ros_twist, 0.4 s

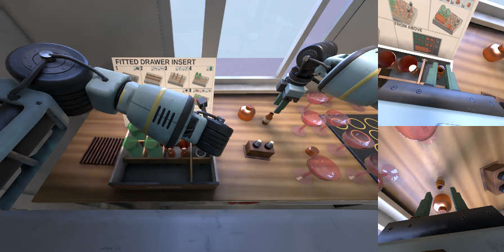R 595 -384 116, 1 0 -100, -93 37 0, 46. L 500 -57 103, 71 0 -71, 0 -100 1, 18. Base. Head 0 52. Camera 193 0 493, 62 0 -79, 0 -100 0

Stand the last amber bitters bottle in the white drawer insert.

right_twist: {linear: {x: 0.002, y: -0.002, z: -0.013}, angular: {x: 0.00, y: 0.00, z: 0.00}}
right_gripper: {position: 0.046}
left_twist: {linear: {x: 0.000, y: 0.005, z: -0.003}, angular: {x: -0.01, y: 0.01, z: 0.00}}
left_gripper: {position: 0.001}
cmd_vel: {linear: {x: 0.000, y: 0.000}, angular: {z: 0.000}}
head: {pan: 0.00, tilt: 0.00}
